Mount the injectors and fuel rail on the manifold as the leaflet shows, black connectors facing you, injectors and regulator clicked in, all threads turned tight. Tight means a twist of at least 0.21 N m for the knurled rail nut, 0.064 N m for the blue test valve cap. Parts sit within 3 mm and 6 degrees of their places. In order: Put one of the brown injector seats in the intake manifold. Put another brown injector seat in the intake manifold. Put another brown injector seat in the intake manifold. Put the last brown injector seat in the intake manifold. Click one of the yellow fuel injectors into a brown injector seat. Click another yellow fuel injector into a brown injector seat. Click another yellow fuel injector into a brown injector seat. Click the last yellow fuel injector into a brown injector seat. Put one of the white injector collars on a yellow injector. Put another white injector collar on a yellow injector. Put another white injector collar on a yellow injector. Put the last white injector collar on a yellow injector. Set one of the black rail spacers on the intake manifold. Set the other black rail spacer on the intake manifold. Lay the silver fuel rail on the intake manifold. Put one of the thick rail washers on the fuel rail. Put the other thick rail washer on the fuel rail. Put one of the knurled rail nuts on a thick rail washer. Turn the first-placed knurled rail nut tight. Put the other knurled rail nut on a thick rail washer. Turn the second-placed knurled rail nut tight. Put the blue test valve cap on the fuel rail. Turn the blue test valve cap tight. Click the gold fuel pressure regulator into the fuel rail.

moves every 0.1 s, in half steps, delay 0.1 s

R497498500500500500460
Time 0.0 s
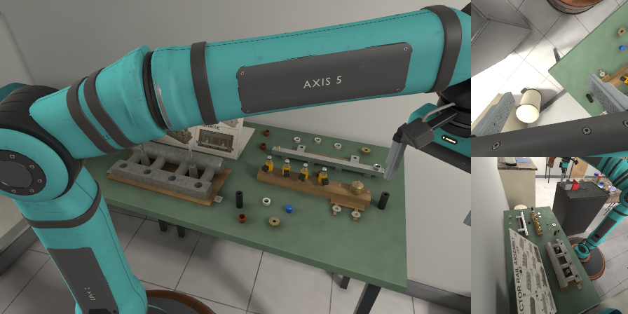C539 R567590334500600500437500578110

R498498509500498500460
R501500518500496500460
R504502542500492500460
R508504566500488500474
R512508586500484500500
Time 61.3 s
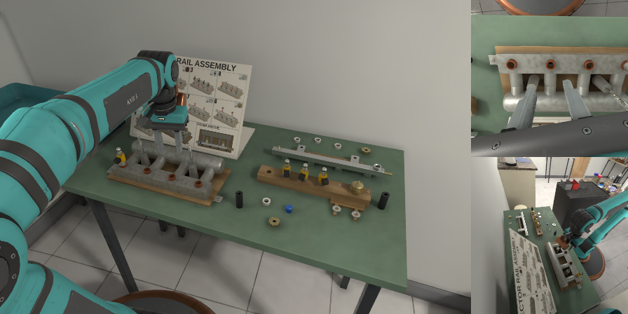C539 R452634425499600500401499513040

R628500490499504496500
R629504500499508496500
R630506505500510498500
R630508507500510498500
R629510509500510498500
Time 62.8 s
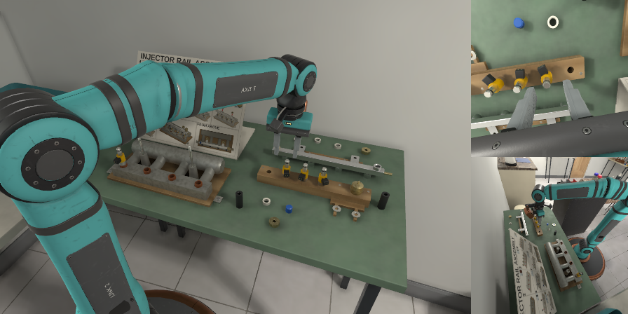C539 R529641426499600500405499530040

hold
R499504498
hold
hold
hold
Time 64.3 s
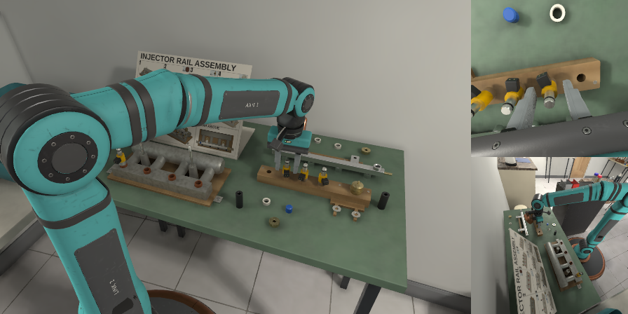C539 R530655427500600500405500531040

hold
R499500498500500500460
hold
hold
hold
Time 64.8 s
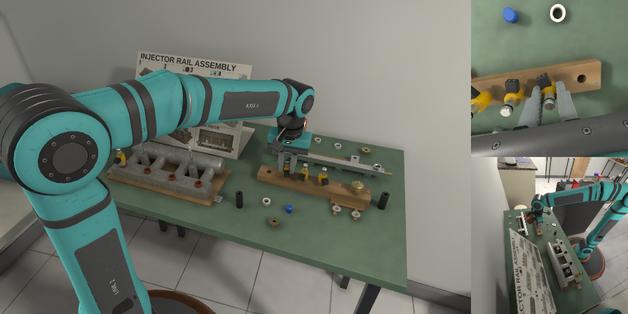C539 R530656427500600500405500531020

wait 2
R500484500
R497470499
R496450499
R489442497
R465446495502498499500
R436458490500496500500
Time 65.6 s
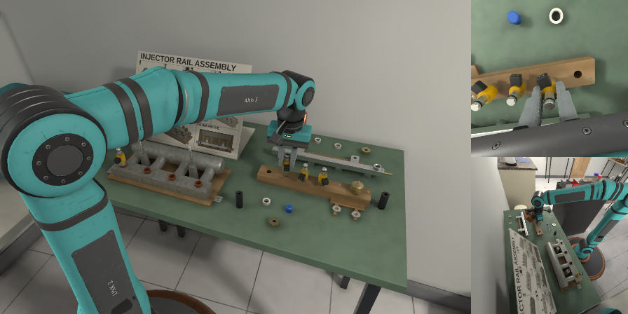C539 R530649427500600500405500531020

R403470486500494500500
R381478483500492500500
R369480484501490502500
R366482483501490502500
R366480481501490502500
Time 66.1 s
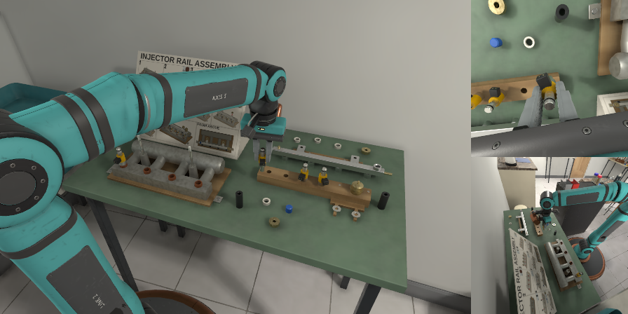C539 R510643424501600500404501527020

R365480481501490502500
R366482481500490502500
R365484484500492502500
R365488492500500502500
R365492500500508502500
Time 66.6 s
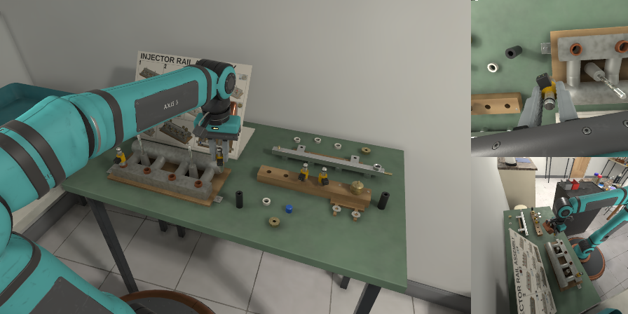C539 R480639421501600500402501519020

R366496514500518502500
R367498527500528502500
R366498535500534502500
R367498537501536502500
R370496535501534502500
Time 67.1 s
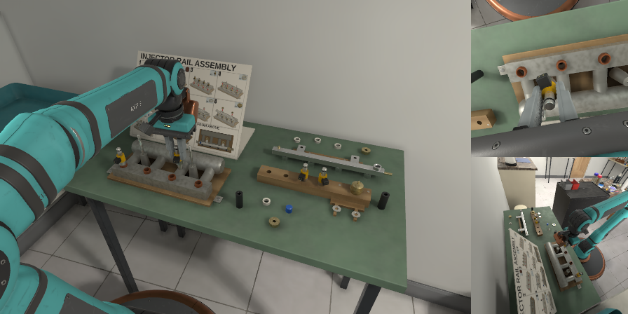C539 R451638424501600500406501533020

R379498533501532502500
R409508523501526502500
R442518515
R471520506501508502500
R488514503
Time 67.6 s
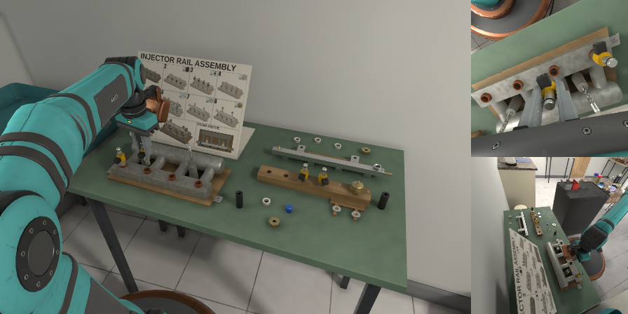C539 R429640430501600500415501552020

R496508500501502502500
hold
hold
hold
R499506498500498500500
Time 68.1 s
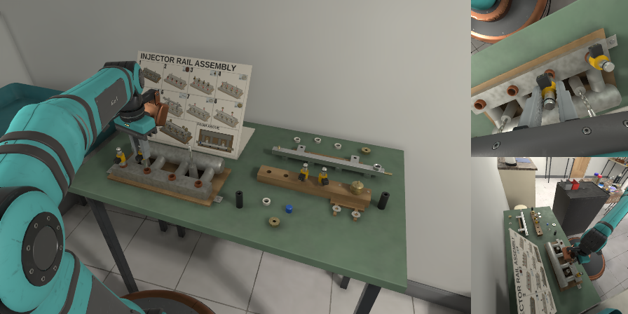C539 R427642431500600500416500554020

R499512498
R499516498
R499514498500498500500
R499516498
R499520498
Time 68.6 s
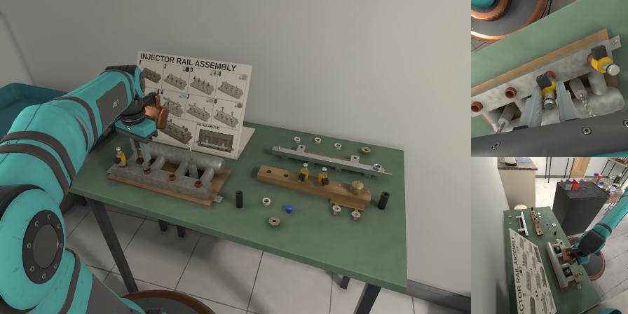C539 R427645431500600500415500553020

R499526498
R499526498
R499522498
R499518498
R499514498
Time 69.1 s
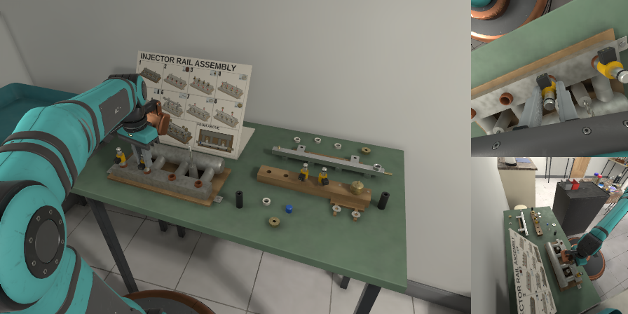C539 R427650431500600500415500552020

R499518498
hold
hold
R499512498
R499508498
R499506498
R499502498
hold
hold
R499496498
R499492498
hold
hold
R499492498500500500515
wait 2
